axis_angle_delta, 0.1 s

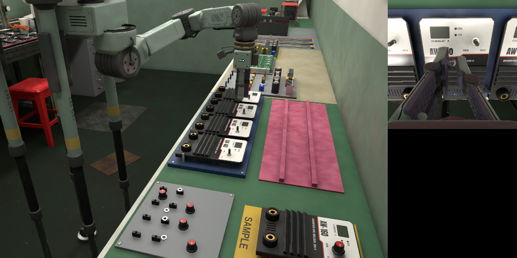R 620 84 891, 0 0 -100, -2 -100 0, 10. Base. Camera 735 -927 1264, -24 86 -45, 96 26 0

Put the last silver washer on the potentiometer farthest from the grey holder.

position: 1.0 5.3 0.0; rotation: 0.97 -0.15 0.17 0.4; gripper: 0.7
